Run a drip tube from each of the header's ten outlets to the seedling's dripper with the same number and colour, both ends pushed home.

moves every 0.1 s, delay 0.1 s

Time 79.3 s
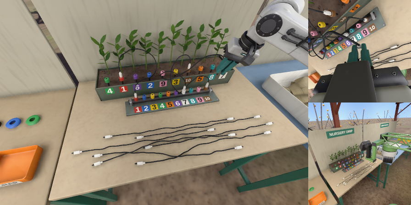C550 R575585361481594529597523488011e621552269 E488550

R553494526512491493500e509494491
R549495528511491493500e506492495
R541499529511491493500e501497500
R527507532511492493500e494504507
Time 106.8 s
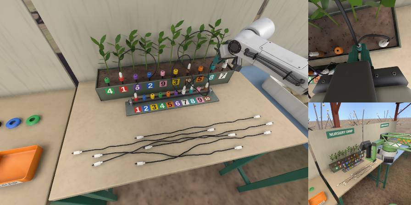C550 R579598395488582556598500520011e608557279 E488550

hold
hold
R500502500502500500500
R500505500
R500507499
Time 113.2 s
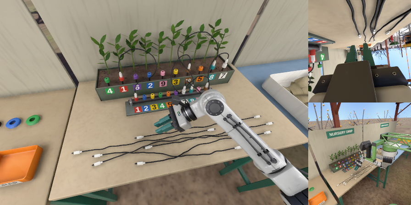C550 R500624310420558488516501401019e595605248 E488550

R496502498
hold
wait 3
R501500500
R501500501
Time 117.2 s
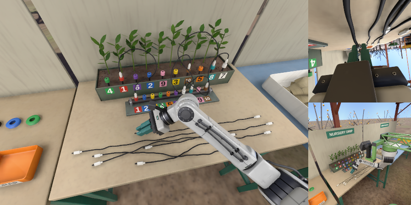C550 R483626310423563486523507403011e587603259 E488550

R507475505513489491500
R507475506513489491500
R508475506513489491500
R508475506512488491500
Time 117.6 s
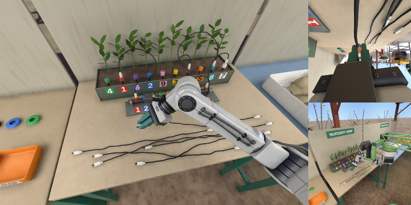C550 R486615312435575487540520411011e590592270 E488550

R508475506512489491500
R508476507513489492500
R510479509513489492500e505471519
R513483511513488491500
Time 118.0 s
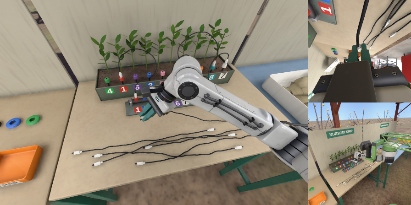C550 R490604315448585493559530425011e592580279 E488550

R516486514513488491500
R518489516513489491500
R519491517513489491500
R520492517513489491500
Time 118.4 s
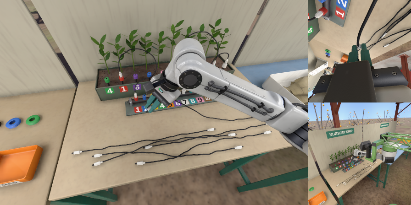C550 R496600321458591501573534441011e594570283 E488550

R520492518513489491500
R520492518513489491500e508479504
R520492518513489490500
R518493518513489491500
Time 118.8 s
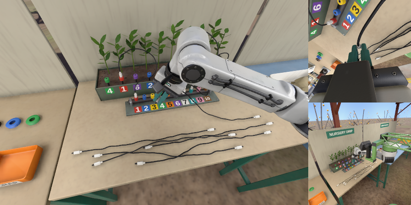C550 R504597329469594513586533460011e597562285 E488550

R515498518513489491500
R511505519513489491500
R505513520513489491500
R501520520513489491500
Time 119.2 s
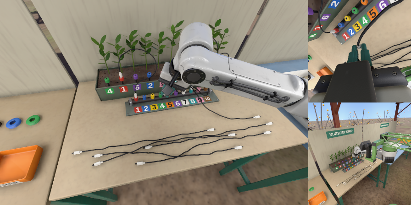C550 R510597336479594526594527481011e598559285 E488550

R499523520513489491500e496502502
R498524520513489491500e495503502
R497524520513489491500e494505502
R497524520513489492500e493508501
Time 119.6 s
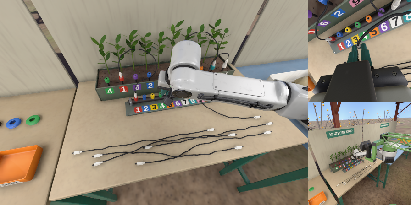C550 R509608346486590542599514503011e596561286 E488550

R497521521512490492500e493505502
R497516521510491493500
R496511522508493495500
R497506519506495497500
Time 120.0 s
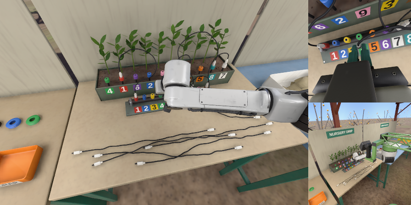C550 R508615355489584553598503517011e592562288 E488550

R498503514504497498500
R499501508
R499500504
hold
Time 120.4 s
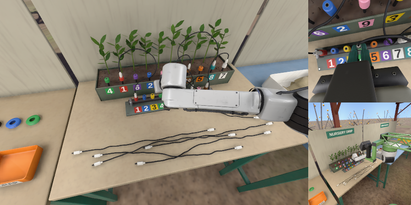C550 R507616360489582556598500520011e590563288 E488550

hold
R500499499
hold
hold
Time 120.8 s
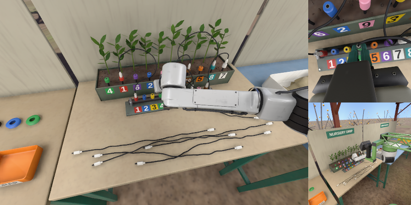C550 R507616359488582556598500520011e590563288 E488550

hold
R500502500501500500500
R500505499502500500500
R500507499
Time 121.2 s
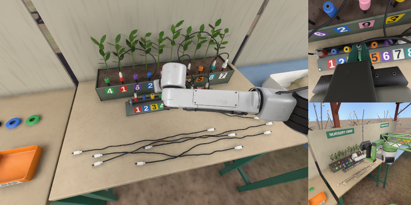C550 R507617359489581557598500520011e590564288 E488550

R500507500
R500508500e499501500
R500510500499500500500
R500515500497500499500
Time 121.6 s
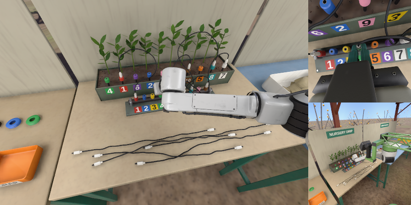C550 R507620359488581558598500520011e590565288 E488550

R500519499496500499500
R500522499496500499500
R501523499
R501524499495500499500
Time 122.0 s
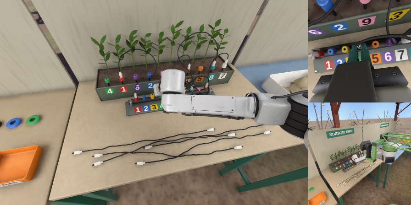C550 R507621360488581558598500520011e589567288 E488550

hold
hold
R501520499
R500509499497500499500
R500497499499500500500e501495502
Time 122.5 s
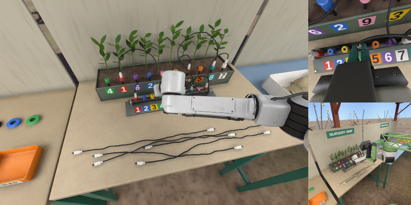C550 R507621360488580558598500520011e590567287 E488550

R500495499500500500500
R500494499
hold
hold
hold
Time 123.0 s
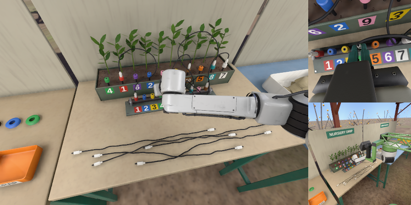C550 R507621359488581558598500520011e590565287 E488550

R500494499501500500510
R500494499501500500508
hold
hold
R501498499500500500500
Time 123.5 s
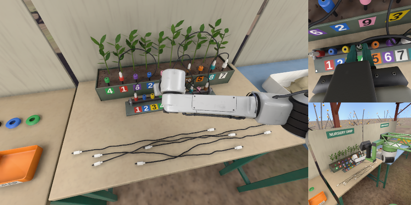C550 R507620359488581558598500520019e590565288 E488550

hold
R501498499
R501494496
R502486490499499499500
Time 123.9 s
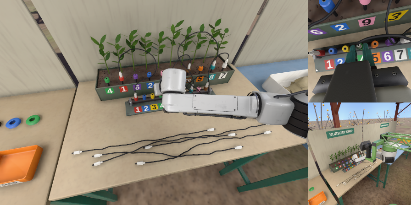C550 R507619359488581558598500520019e591565287 E488550

R504477482498498497500
R506468476496497495500e512474503
R507462471494495493500e510464506
R510461469492493491500e511460505
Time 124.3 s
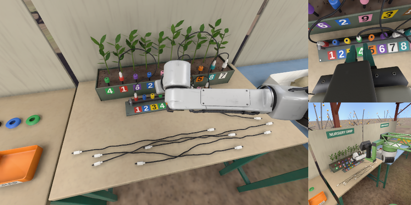C550 R510604348491585552596494526019e595555288 E488550

R514465469491492490500e510461503
R520473472490491489500
R528482476489491488500
R534490479488491488500
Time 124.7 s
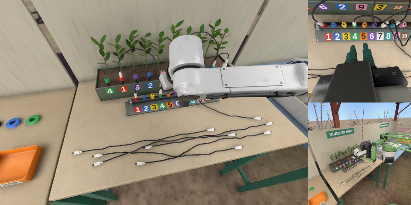C550 R518595338499591541591484538019e601541288 E488550

R537493480488490488500
R539495480489490487500
R539495480489490487500e516476489
R539496482489490487500e512475490
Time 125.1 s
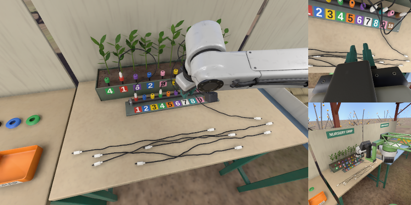C550 R534592329510596527581476554019e608531284 E488550

R539498486489491487500
R539503491489491487500
R539509496489490487500
R539512500489490487500
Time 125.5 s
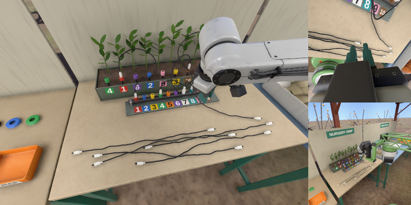C550 R552594325527595513565472570019e612525280 E488550

R539513503489491488500
R539514504489491488500e499494500
R539514504489490487500
R538513505490490487500
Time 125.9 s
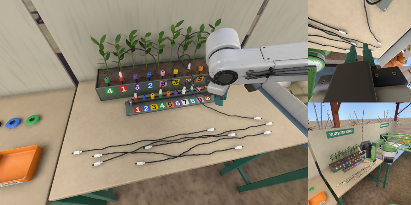C550 R567600327541591504551473581019e612523280 E488550

R538514505490490488500
R538514505489490487500
R538515504489490487500
R536518504490490487500e493504506
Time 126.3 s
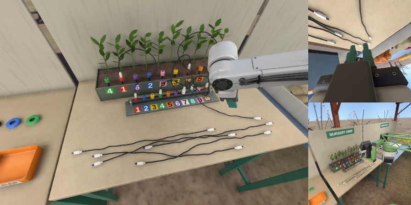C550 R583606329557582497534479592019e611525281 E488550

R535521504490490488500
R532523505490490488500
R531524504490491487500
R530524504490491487500
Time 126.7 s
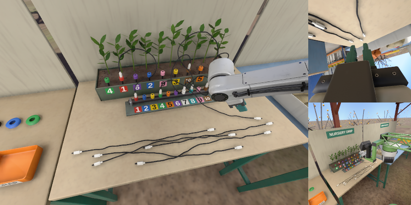C550 R597615331572570495518489598019e608529284 E488550

R528523504490491489500
R524519504492492491500
R516513503495494493500
R509507501497496496500
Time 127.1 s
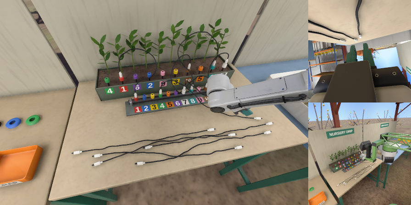C550 R607623333581558495506499600019e605536286 E488550

hold
R501500500
hold
hold
R509503499e502499499
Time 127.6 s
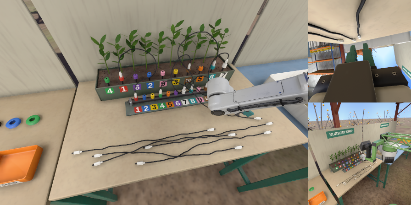C550 R608624333582557496505500600019e605536286 E488550

R519507499e506501496
R529511498e513506490
R532513498500499500500e520516483
R529515498e519523483
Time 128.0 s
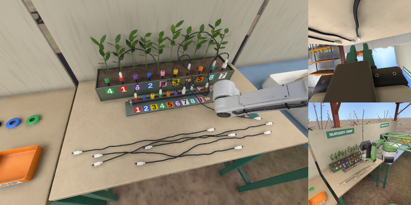C550 R618629332582557496504500600019e610540282 E488550

R522515498e516524483
R513513499
R507509499
R502506500
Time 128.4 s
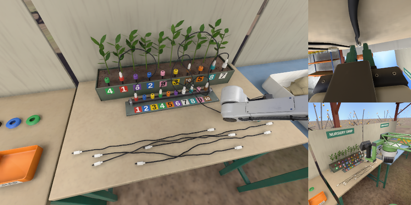C550 R625634332582557497504500600019e613547278 E488550

hold
hold
R500501500500499500481
hold
hold
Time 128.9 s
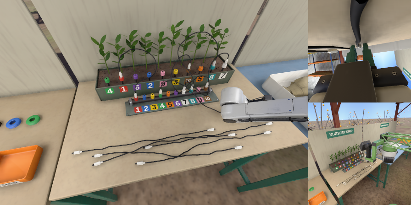C550 R625634332582557497503500600019e613547278 E488550

hold
hold
hold
R500498500
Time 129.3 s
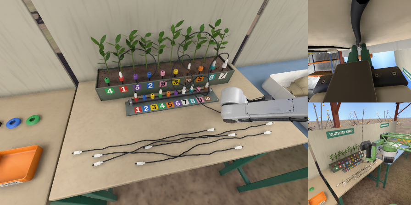C550 R625634332582557497503500600011e613547278 E488550

R499493500500501501500
R493484500502502502500
R483476500503503503500
R472471501505505506500
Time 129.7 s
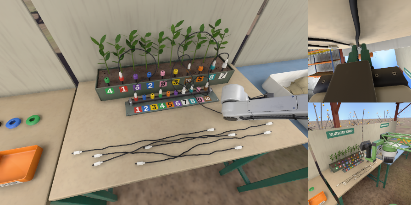C550 R620627332580560497506497600011e615543277 E488550

R462468501507507508500
R456467501508508509500e499482502
R453467502508508510500e495481506
R452467502508508510500e491472509
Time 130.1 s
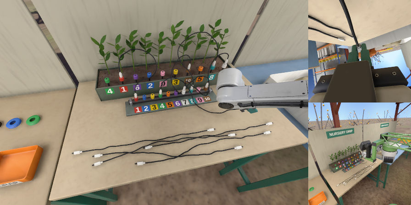C550 R604616333572570496516488598011e614536278 E488550

R452467502508509510500e488465510
R452466502508509510500e484464511
R452466502509509511500e486469508
R451470502509508511500e483468508
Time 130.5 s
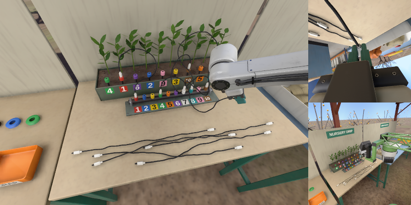C550 R581599333559581498533478592011e609522282 E488550

R449474503508508511500e483475508
R446480504508508510500e482488510
R444488503508509510500e482500512
R442492503509509510500e480502513
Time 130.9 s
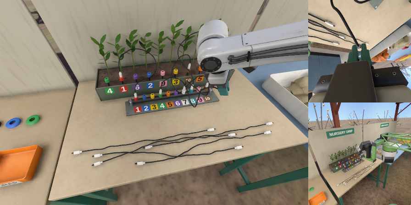C550 R562593334548588501545474585011e601516287 E488550

R441495504509508511500e477503514
R441495504508508511500
R441495504508508510500
R441495503509508510500
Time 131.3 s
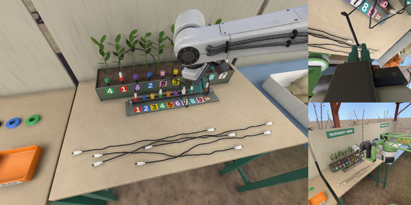C550 R537590336535593507559472576011e591518292 E488550

R440495503509508510500e473505512
R441494504509508511500e472503511
R440494504509508511500e469505511
R441495504509508510500e468506510
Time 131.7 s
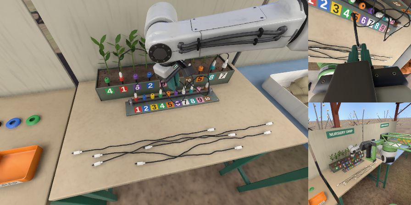C550 R508588338520596518573473563011e578520297 E488550

R441495504509508510500e466506509
R441494505509508511500e467512508
R441493504509508511500
R441494504509508510500
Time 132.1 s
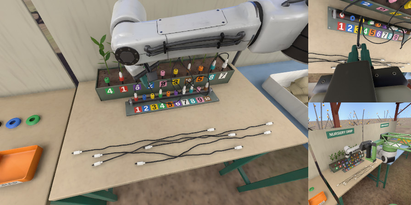C550 R487586339510596527582477552011e563524301 E488550

R441493504509508510500
R442494504509508510500e461506501
R442493504509507510500e459504499
R446495507509507510500e461504497
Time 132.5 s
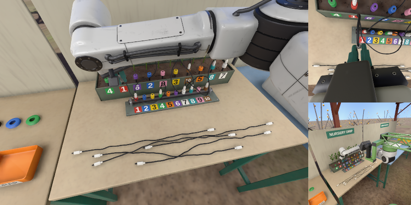C550 R459583341499592539591485538011e546527302 E488550

R452500513509507510500
R464507521508507509500
R476514529507506509500
R486521535507506508500e486519497
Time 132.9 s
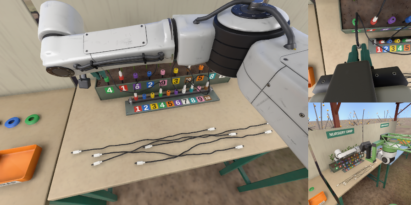C550 R446585349493588548596492528011e533531300 E488550

R491523537507505507500e489518497
R494522534506504506500e489518497
R496522529504503504500e489519496
R497515522503502503500e489512497
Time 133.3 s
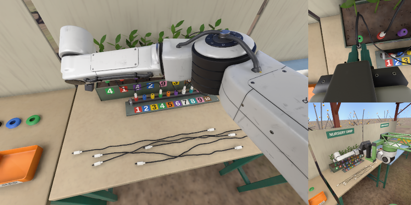C550 R442595363489583555598499521011e527540298 E488550

R499511514502501502500
R500505509
R501502504
hold
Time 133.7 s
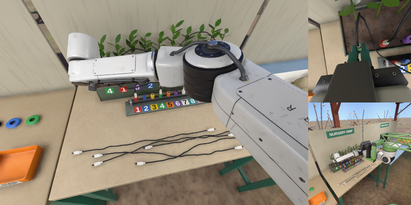C550 R441598367488582556598500520011e525542297 E488550

hold
hold
R500502499501500500500
R500504499502500500500
R500506499
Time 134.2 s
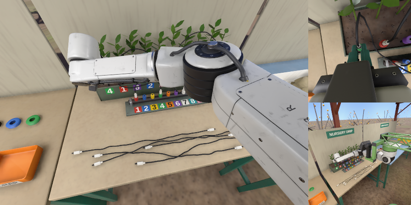C550 R441599367488581557598500520011e526543297 E488550

R501507500
R501509500499500500500
R500510500498500500500
R500515500497500500500
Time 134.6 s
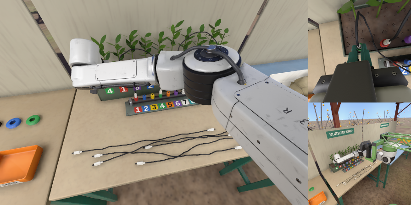C550 R441601367488581558598500520011e526545297 E488550

R500520499497500499500
R501524499496500499500
R501527499495500499500
R501527499
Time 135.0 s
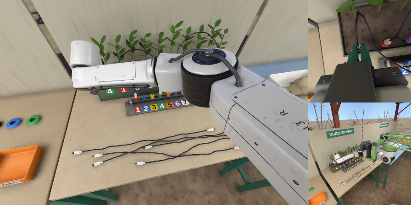C550 R441603367488581557598500520011e525546297 E488550

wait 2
R501521499
R501509499498500499500e498499500
R501498500500500500500e502494502
R501495500
